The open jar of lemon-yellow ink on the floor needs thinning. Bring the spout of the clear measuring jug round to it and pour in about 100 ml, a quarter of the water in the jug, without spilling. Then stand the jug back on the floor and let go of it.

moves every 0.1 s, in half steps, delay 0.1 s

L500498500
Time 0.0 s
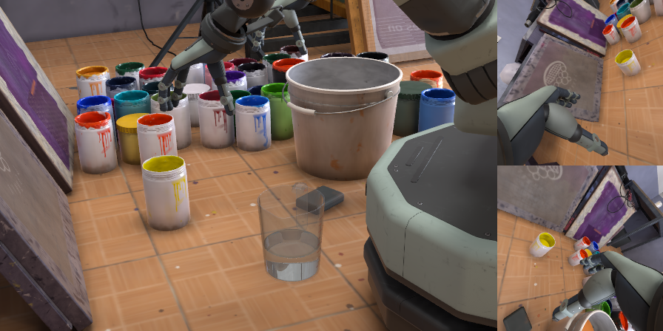C524 R511587580500600500411500545081t513490603i518589604m503590605r489590602e588496577 L478587497500600500590500456081t513510603i518411604m503411605r489410602e520503429

R501504496500498500500t500503501i500497501m500496500r500496500
R502512488500496500500t500505501i500495501m500495500r500495500
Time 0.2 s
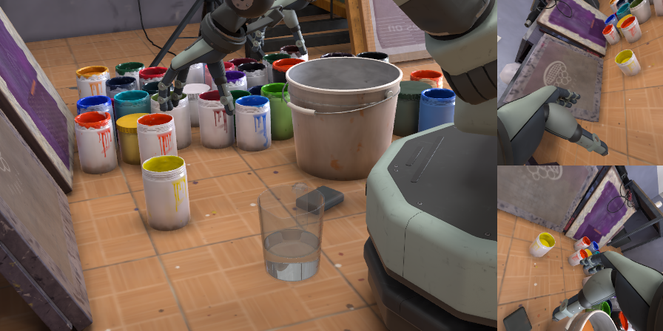C524 R511587580500600500411500545081t513490603i518589604m503589605r489590602e588496577 L478587497500600500590500456081t513510603i518411604m503411605r489410602e520503429

R500518482500488502500m500495500r500495500
R499524478499478504500t500504500i500495500m500495500r500495500
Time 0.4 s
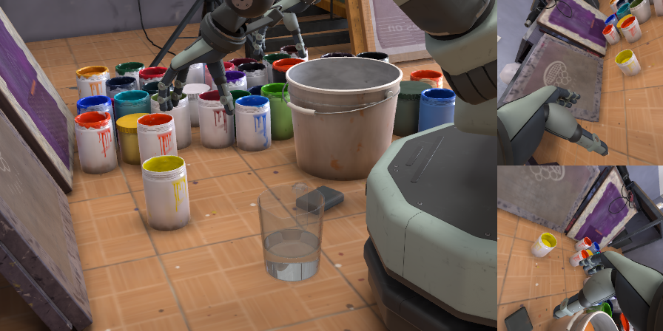C524 R511589578500600500410500543079t513493604i518585605m503586605r490586602e588497577 L478587497500600500590500456081t513510603i518411604m503411605r489410602e520503429

R499528476497470504500t500505500i500495500m500495500r500495500
R499530476497464504500t500505500i500495500m500495500r500495500
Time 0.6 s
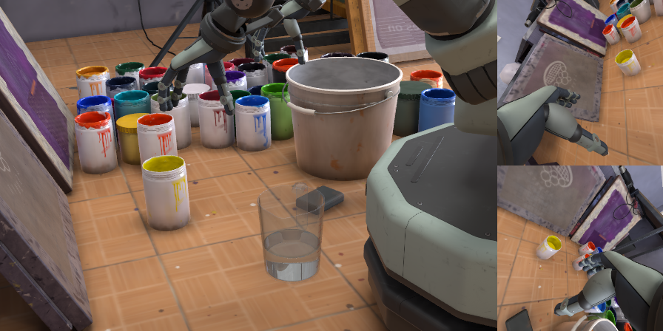C524 R511591576498600500406498534074t513496604i518582605m503583605r490583602e587498579 L478587497500600500590500456081t513510603i518411604m503411605r489410602e520503429

R499532476497460504500t500506500i500495500m500495500r500495500
R499532476499460504500t500505500i500495500m500495500r500495500
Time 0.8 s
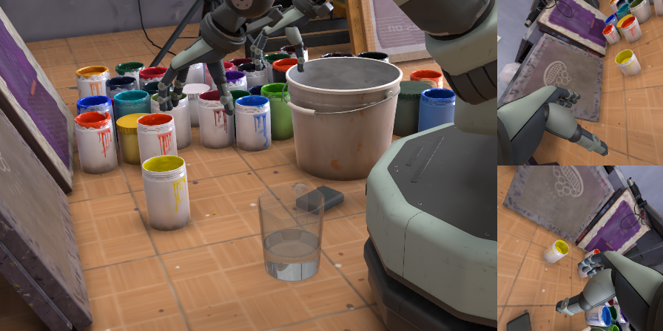C524 R511595573497600499402498521068t513499604i518579605m503580605r490580602e587500582 L478587497500600500590500456081t513510603i518411604m503411605r489410602e520503429

R499534476499462504500t500505500i500495500m500495500r500495500
R501534478497460504500t500505500i500495500m500495500r500495500
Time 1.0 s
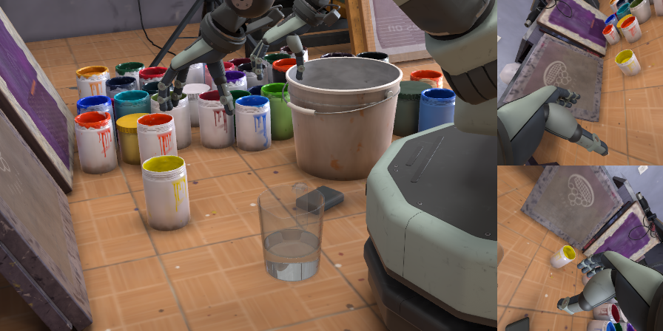C524 R510598571496600498400496507061t513502604i518575605m503577605r490576602e586503586 L478587497500600500590500456081t513510603i518411604m503411605r489410602e520503429

R501534478497460506500t500505500i500495500m500495500r500495500
R499536478497460506500t500505500i500495500m500495500r500495500
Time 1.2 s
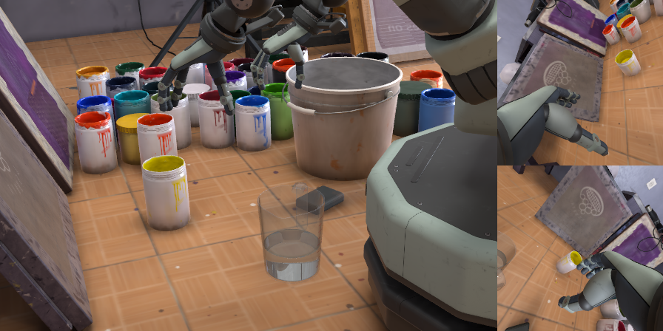C524 R510602568496600497400495492055t513505604i518572605m503574605r490573602e586506589 L478587497500600500590500456081t513510603i518411604m503411605r489410602e520503429

R499538478497460504500t500505500i500495500m500495500r500495500
R499538480497462504500t500505500i500495500m500495500r500495500
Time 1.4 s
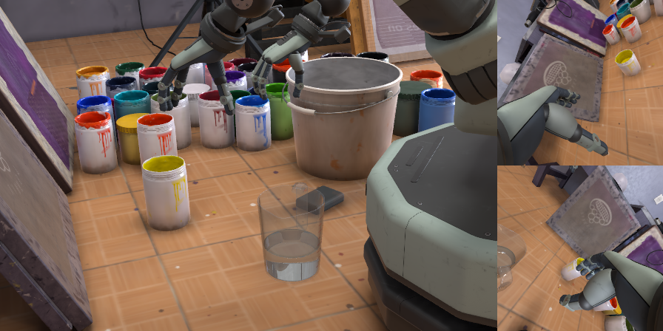C524 R510606566494600495403493478049t513508604i518569605m503570605r490570602e584510593 L478587497500600500590500456081t513510603i518411604m503411605r489410602e520503429

R501540480499462504500t500505500i500495500m500495500r500495500
R500542482499460504500t500504500i500495500m500495500r500495500
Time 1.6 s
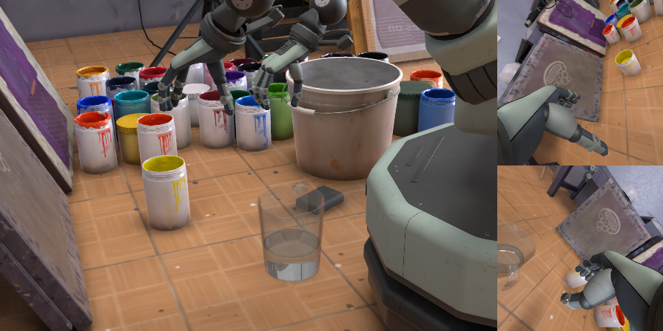C524 R510610564494600494407492464043t513511604i518566605m503567605r490567602e582514595 L478587497500600500590500456081t513510603i518411604m503411605r489410602e520503429

R500542482497460504500t500504500i500495500m500495500r500495500
R499544482497460506500t500504500i500495500m500495500r500495500
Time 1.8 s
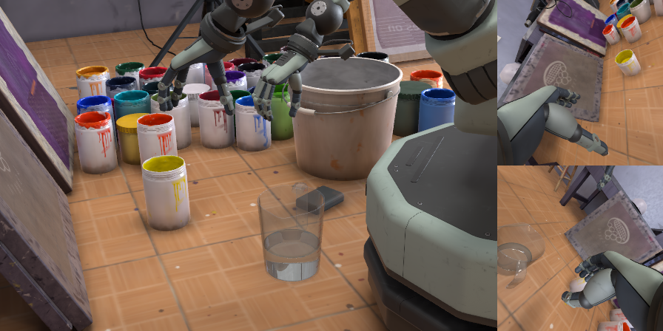C524 R510615562494600493413491451038t513513604i518563605m503564605r490564602e580518596 L478587497500600500590500456081t513510603i518411604m503411605r489410602e520503429

R499546482497460506500t500504500i500495500m500495500r500495500
R500548484497462504500t500504500i500495500m500495500r500495500
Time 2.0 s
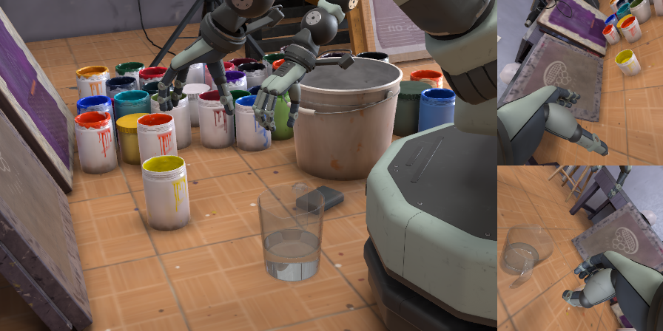C524 R510620560493599491422489439032t513516604i517560605m504561605r490561602e577523597 L478587497500600500590500456081t513510603i518411604m503411605r489410602e520503429

R500550486499462504500t500504500i500495500m500495500r500495500
R500552486499460504500t500504500i500495500m500495500r500495500
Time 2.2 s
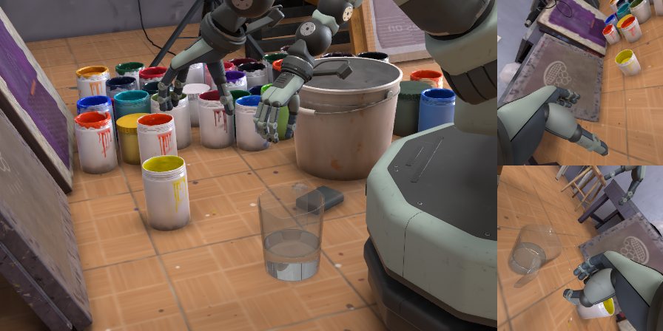C524 R510625558493599489431488429027t513518604i517557605m504558605r490558602e573527597 L478587497500600500590500456081t513510603i518411604m503411605r489410602e520503429

R500554486497460504500t500504500i500494500m500495500r500495500
R500556486497460504500t500505500i500494500m500495500r500495500
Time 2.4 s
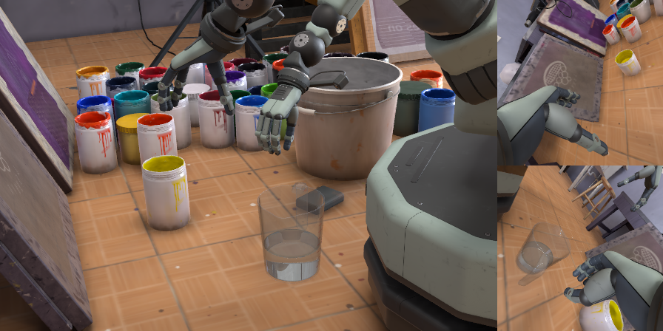C524 R510631557494599488443487419022t513520604i517554605m504555605r490555602e569532596 L478587497500600500590500456081t513510603i518411604m503411605r489410602e520503429

R500566488497464504500t500505500i500494500m500495500r500495500
R498580488499470504500t500505500i500494500m500495500r500495500
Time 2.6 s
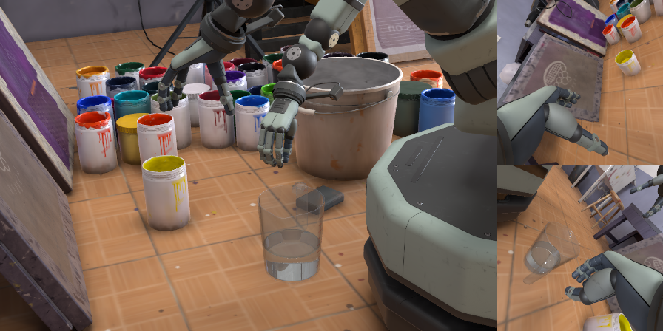C524 R510637555494599487455485412016t513523605i517550606m504552605r490552602e565538595 L478587497500600500590500456081t513510603i518411604m503411605r489410602e520503429

R500584488499480504500t500505500i500494500m500495500r500495500 L502500500
R499574490500492502500t500505500i500494500m500495500r500495500
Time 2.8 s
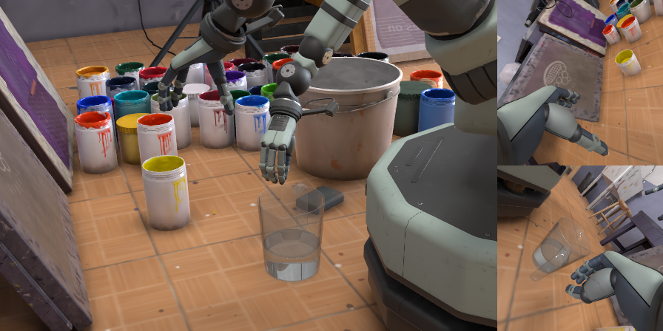C524 R509646554495599486464485408010t513526605i518547606m504549605r490549602e561546593 L478587497500600500590500456081t513510603i518411604m503411605r489410602e520503429

R499556494t500505500m500495500r500495500
R499536496t500505500m500495500r500496500
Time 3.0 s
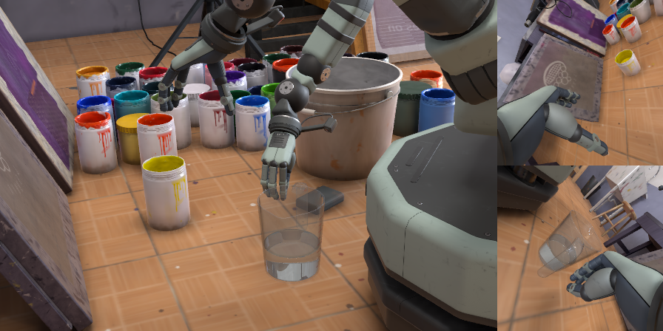C524 R509654553495599485466484407004t513529605i518544606m504546606r490546602e559554592 L478587497500600500590500456081t513510603i518411604m503411605r489410602e520503429

R500518498t500505500
R500506500t500505500
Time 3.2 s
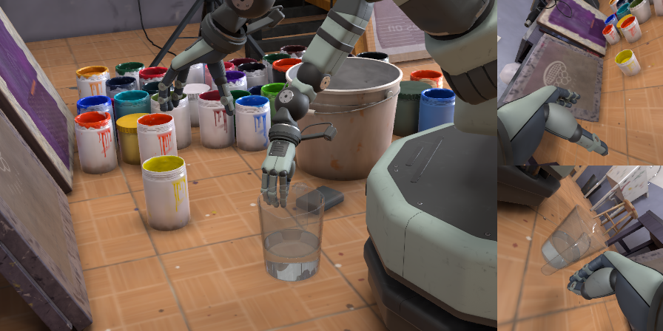C524 R509657553495599485466484407000t513531605i517541605m504543606r490543602e558558591 L478587497500600500590500456081t513510603i518411604m503411605r489410602e520503429

Rt500503499i500499500m500499499
Rt500505498i500498499m500499499
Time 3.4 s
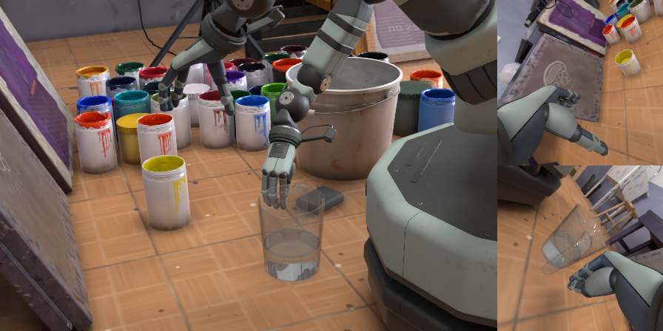C524 R509657553495599485466484407000t513533605i518542605m504542606r490543602e558558591 L478587497500600500590500456081t513510603i518411604m503411605r489410602e520503429

hold
Rt500505499m500499500
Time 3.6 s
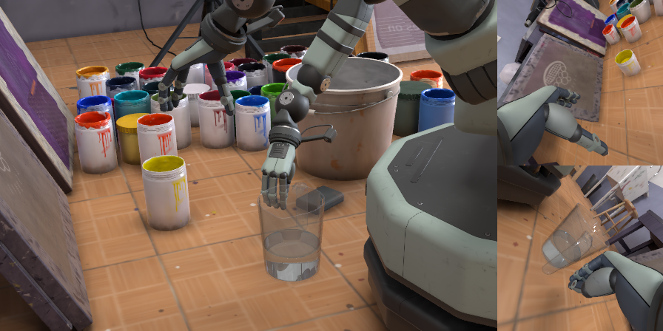C524 R509657553495599485466484407000t513534604i518542605m504541605r490543602e558558591 L478587497500600500590500456081t513510603i518411604m503411605r489410602e520503429

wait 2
R500496500
hold
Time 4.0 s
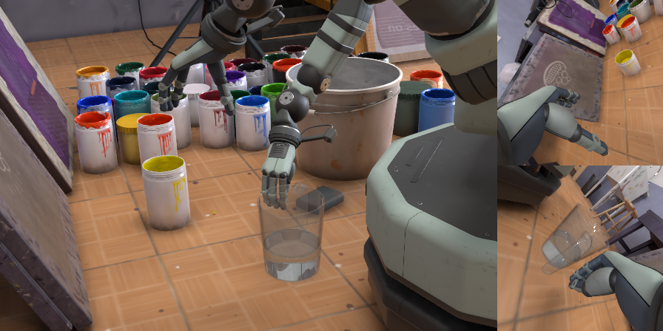C524 R509657553495599486466485407000t512534605i518542605m503541605r490543602e558558591 L478587497500600500590500456081t513510603i518411604m503411605r489410602e520503429

hold
R502500500
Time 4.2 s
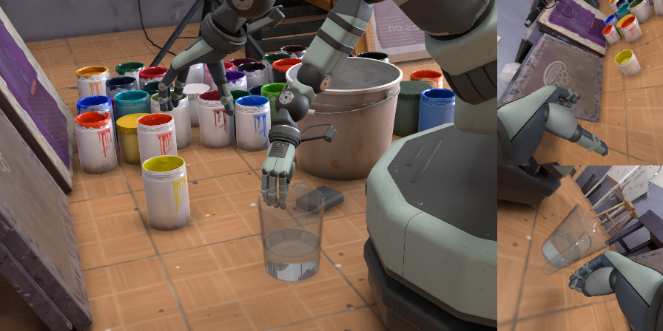C524 R509657553495599486466485407000t512534605i518542605m503541605r490543602e558558591 L478587497500600500590500456081t513510603i518411604m503411605r489410602e520503429

R506500499
R513500496e509502509
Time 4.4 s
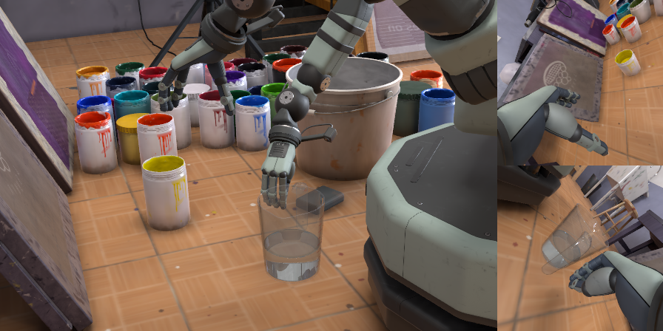C524 R509657553495599486466485407000t512534605i518542605m503541605r490543602e558558591 L478587497500600500590500456081t513510603i518411604m503411605r489410602e520503429

R521500495e509496511
R531500492
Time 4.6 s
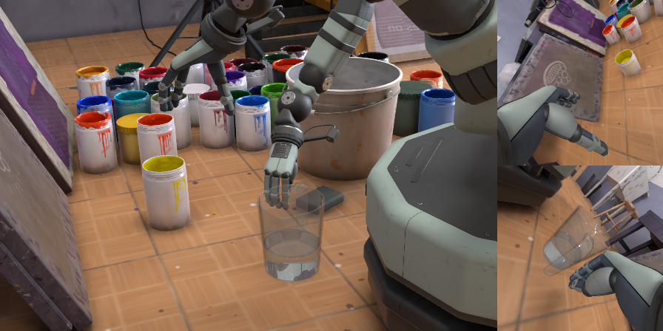C524 R511657552495599485466484407000t512534605i518542605m503541605r490543602e559558591 L478587497500600500590500456081t513510603i518411604m503411605r489410602e520503429

R537500493
R537498493
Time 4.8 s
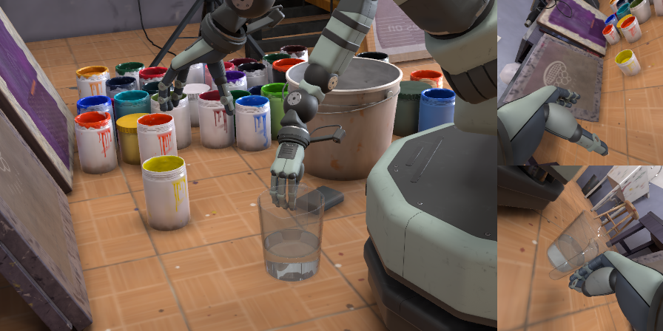C524 R514657552495599486466485407000t512534605i518542605m503541605r490543602e560557592 L478587497500600500590500456081t513510603i518411604m503411605r489410602e520503429

R536498491
R536498489
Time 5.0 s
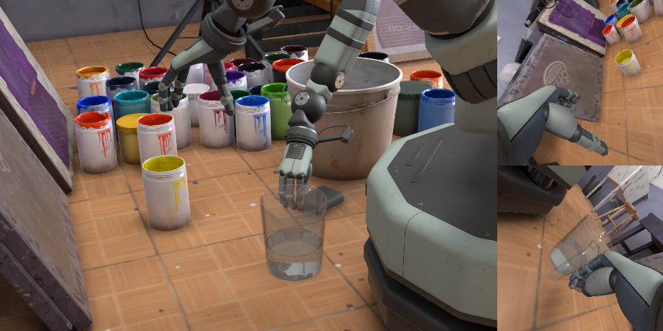C524 R518657551494599486466485407000t512534605i518542605m503541605r490543602e560556593 L478587497500600500590500456081t513510603i518411604m503411605r489410602e520503429

R536498487
R534498487
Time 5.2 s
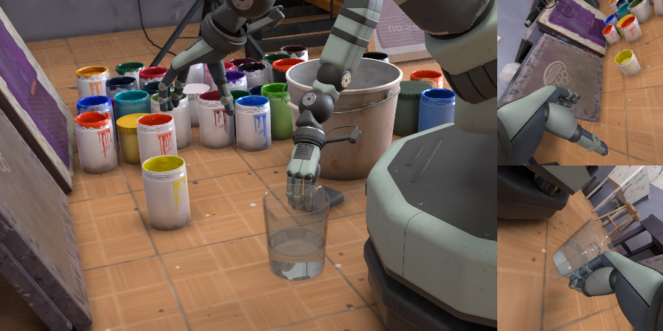C524 R522657550495599485466484407000t512534605i518542605m503541605r490543602e561554594 L478587497500600500590500456081t513510603i518411604m503411605r489410602e520503429

R526500487
R515498492
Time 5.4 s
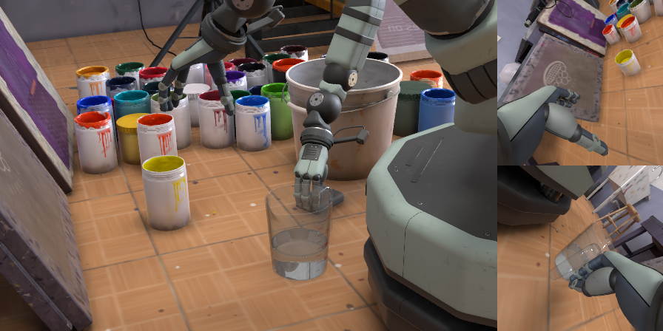C524 R525657548495599485466484407000t512534605i518542605m503541605r490543602e562553595 L478587497500600500590500456081t513510603i518411604m503411605r489410602e520503429

R504490499
R495476503500498500500
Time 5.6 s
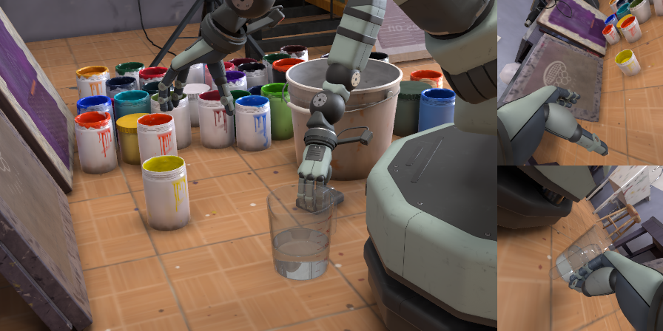C524 R527657548495599485466484407000t512534605i518542605m503541605r490543602e562553595 L478587497500600500590500456081t513510603i518411604m503411605r489410602e520503429

R491456507497494504500
R493442509497488510500
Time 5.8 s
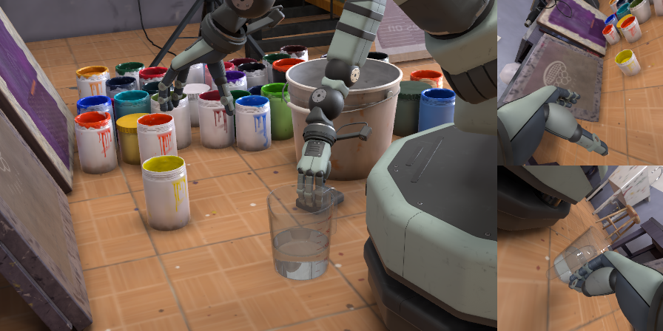C524 R526654548495599485467484407000t512534605i518542605m503541605r490543602e562551595 L478587497500600500590500456081t513510603i518411604m503411605r489410602e520503429

R497446506496480518500
R500462502493474521500
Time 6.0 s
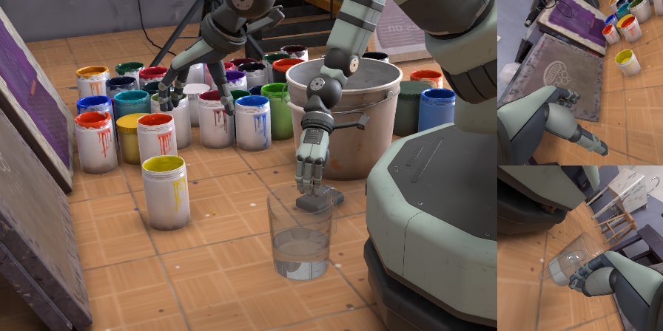C524 R525648549491598483472481406000t512534605i518542605m503541605r490543602e564547596 L478587497500600500590500456081t513510603i518411604m503411605r489410602e520503429

R502472498491472523500
R502474498492472525500
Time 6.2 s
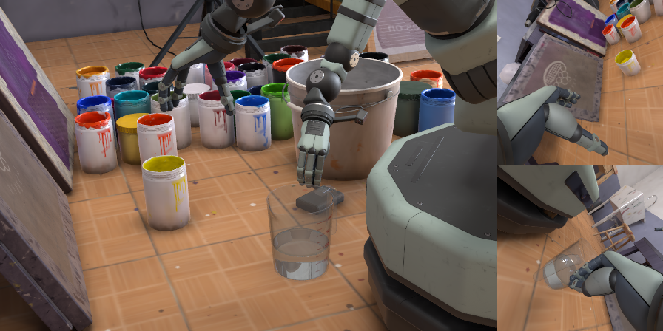C524 R525644549485597479484477404000t512534605i518542605m503541605r490543602e565544596 L478587497500600500590500456081t513510603i518411604m503411605r489410602e520503429

R504474499492470525500
R504476499492470525500
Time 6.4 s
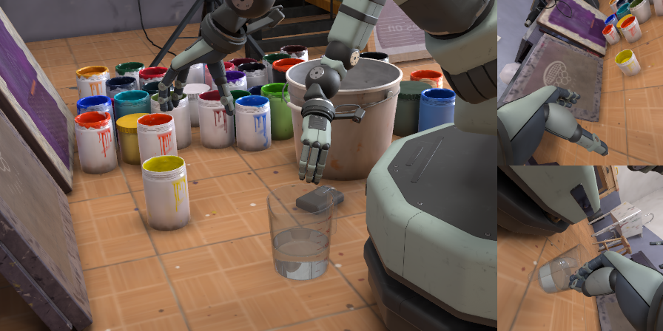C524 R525641549478594475496474404000t512534605i518542605m503541605r490543602e565544597 L478587497500600500590500456081t513510603i518411604m503411605r489410602e520503429

R505478497492470525500
R506478497492472525500
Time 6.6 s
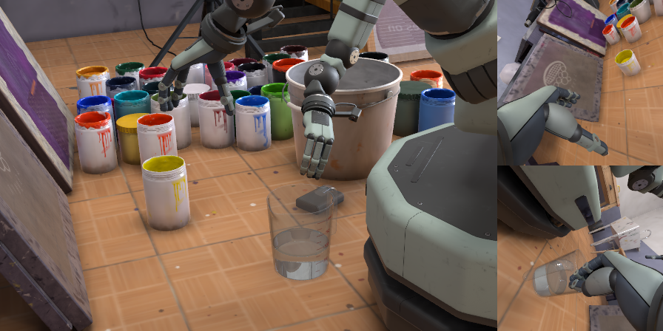C524 R525639548473591470509471405000t512534605i518542605m503541605r490543602e566544597 L478587497500600500590500456081t513510603i518411604m503411605r489410602e520503429

R507480495491472523500e505506505
R507482495491470523500e502508502
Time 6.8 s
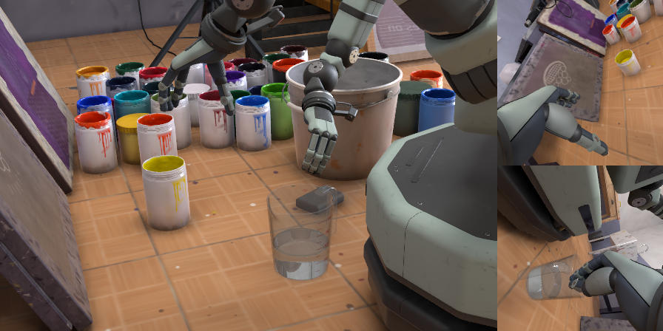C524 R526637548468588464522470407000t512534605i518542605m503541605r490543602e566543597 L478587497500600500590500456081t513510603i518411604m503411605r489410602e520503429

R507484493492470525500e500508502
R507484493492470525500e494506497
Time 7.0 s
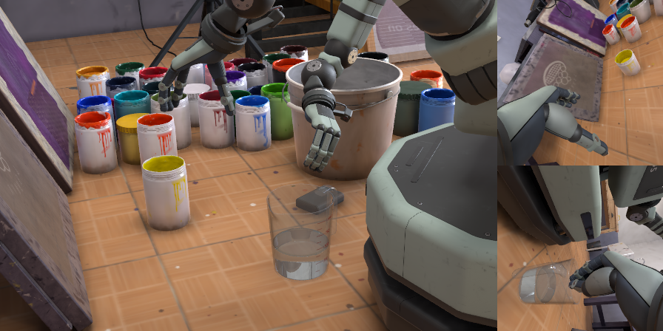C524 R526635547465584457535469411000t512534605i518542605m503541605r490543602e566544598 L478587497500600500590500456081t513510603i518411604m503411605r489410602e520503429

R507486493492472525500
R507488491492470525500
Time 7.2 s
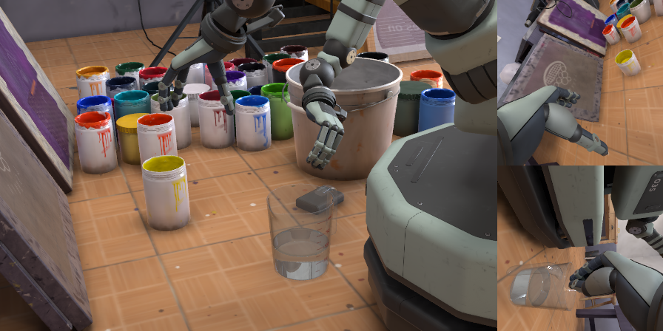C524 R527633546463579451547471417000t512534605i518542605m503541605r490543602e566544598 L478587497500600500590500456081t513510603i518411604m503411605r489410602e520503429

R507490491492470525500
R507492491490470525500
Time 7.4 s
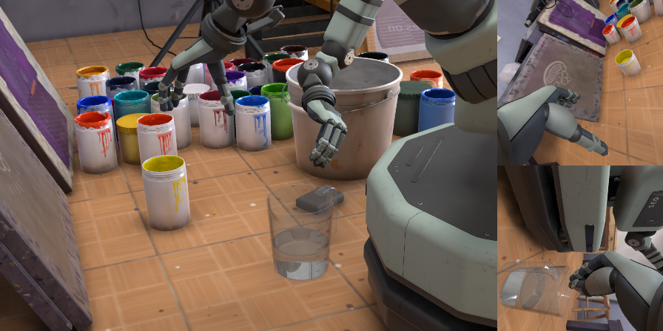C524 R528632545461574445558473423000t512534605i518542605m503541605r490543602e565545597 L478587497500600500590500456081t513510603i518411604m503411605r489410602e520503429

R507494491491472523500
R507496491493472523500
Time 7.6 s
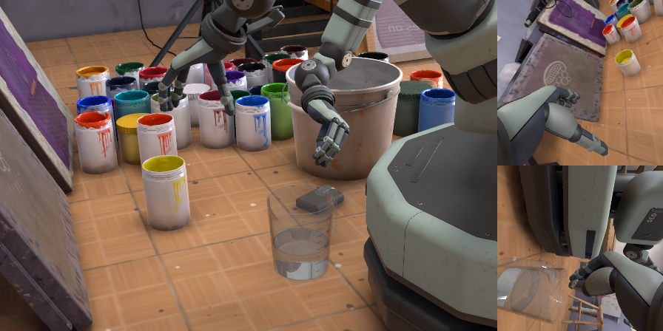C524 R528631544461569438568476431000t512534605i518542605m503541605r490543602e564546596 L478587497500600500590500456081t513510603i518411604m503411605r489410602e520503429

R507496491492472525500
R508498489492470525500
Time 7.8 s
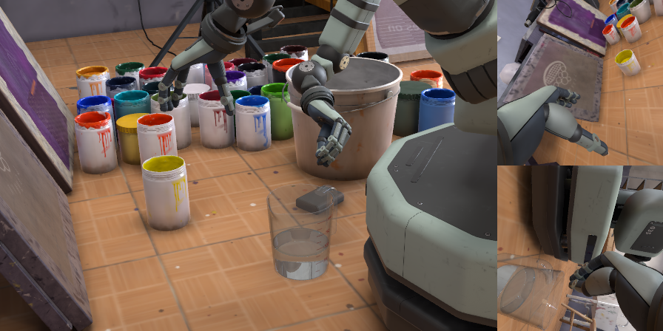C524 R529630543462564433577481439000t512534605i518542605m503541605r490543602e563547595 L478587497500600500590500456081t513510603i518411604m503411605r489410602e520503429

R507502491492470525500e475516474
R507504491492470525500e468520467
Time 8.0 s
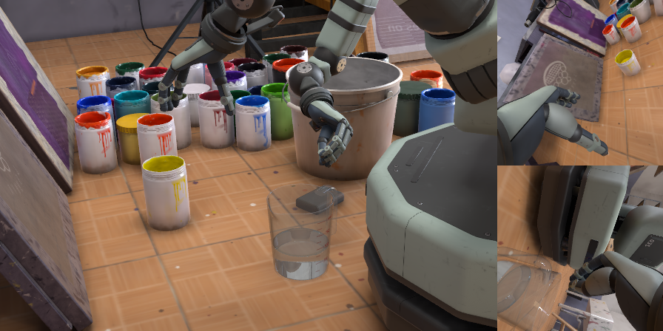C524 R530630541464558427584487448000t512534605i518542605m503541605r490543602e561548593 L478587497500600500590500456081t513510603i518411604m503411605r489410602e520503429

R507504491492472525500e468520465
R508504489493472523500e476518470
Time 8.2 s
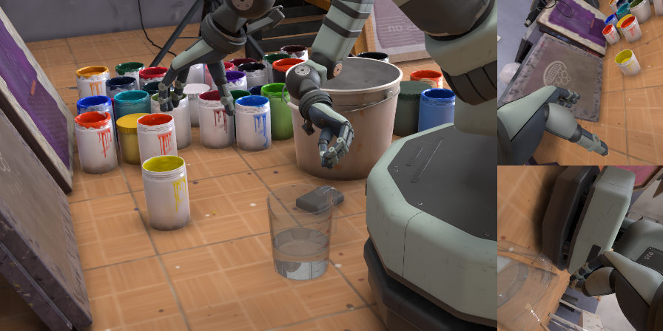C524 R531631540468553422591494458000t512534605i518542605m503541605r490543602e558549590 L478587497500600500590500456081t513510603i518411604m503411605r489410602e520503429

R508506489491470523500e483524477
R507508493490470525500e485524478
